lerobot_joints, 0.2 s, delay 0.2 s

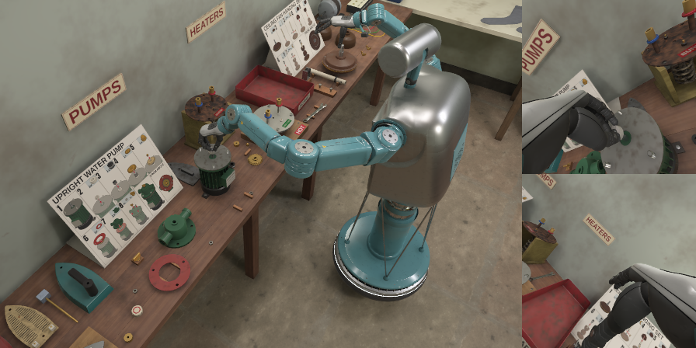R joints 75 62 -28 127 60 -80 38, 541 -270 339, 41 9 -91, 89 19 42, 96, tips 15 -12 123, 21 106 124, 4 106 125. L joints 122 58 -109 80 72 -60 47, 653 440 213, 5 2 -100, -94 -33 -5, 6, tips 14 -35 124, 24 -60 126, 6 -53 121. Torso joints 210. Base. Camera -118 1330 1347, 36 -57 -74, -85 -53 0
{"right_j1.pos": 74.9, "right_j2.pos": 62.1, "right_j3.pos": -28.2, "right_j4.pos": 126.5, "right_j5.pos": 59.7, "right_j6.pos": -80.0, "right_j7.pos": 38.2, "right_grip.pos": 100, "right_thumb_x.pos": 15.0, "right_thumb_y.pos": -12.0, "right_thumb_z.pos": 123.1, "right_index_x.pos": 21.2, "right_index_y.pos": 105.6, "right_index_z.pos": 124.2, "right_middle_x.pos": 4.0, "right_middle_y.pos": 106.3, "right_middle_z.pos": 125.3, "left_j1.pos": 121.6, "left_j2.pos": 58.5, "left_j3.pos": -108.6, "left_j4.pos": 79.6, "left_j5.pos": 72.4, "left_j6.pos": -60.0, "left_j7.pos": 46.5, "left_grip.pos": 7, "left_thumb_x.pos": 14.0, "left_thumb_y.pos": -35.1, "left_thumb_z.pos": 124.4, "left_index_x.pos": 24.1, "left_index_y.pos": -60.0, "left_index_z.pos": 125.5, "left_middle_x.pos": 5.8, "left_middle_y.pos": -53.0, "left_middle_z.pos": 121.2, "t1.pos": 209.8, "forward.pos": 0.0, "left.pos": 0.0, "turn_left.pos": 0.0}

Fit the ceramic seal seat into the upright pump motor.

{"right_j1.pos": 75.5, "right_j2.pos": 61.4, "right_j3.pos": -28.6, "right_j4.pos": 126.1, "right_j5.pos": 59.4, "right_j6.pos": -80.5, "right_j7.pos": 38.1, "right_grip.pos": 100, "right_thumb_x.pos": 15.0, "right_thumb_y.pos": -12.0, "right_thumb_z.pos": 123.1, "right_index_x.pos": 21.2, "right_index_y.pos": 105.6, "right_index_z.pos": 124.3, "right_middle_x.pos": 4.0, "right_middle_y.pos": 106.3, "right_middle_z.pos": 125.3, "left_j1.pos": 119.3, "left_j2.pos": 57.3, "left_j3.pos": -111.7, "left_j4.pos": 77.2, "left_j5.pos": 74.7, "left_j6.pos": -56.6, "left_j7.pos": 46.1, "left_grip.pos": 0, "left_thumb_x.pos": 16.2, "left_thumb_y.pos": -49.7, "left_thumb_z.pos": 119.7, "left_index_x.pos": 23.1, "left_index_y.pos": -53.3, "left_index_z.pos": 122.7, "left_middle_x.pos": 6.0, "left_middle_y.pos": -54.2, "left_middle_z.pos": 122.3, "t1.pos": 208.7, "forward.pos": 0.0, "left.pos": 0.0, "turn_left.pos": 0.0}
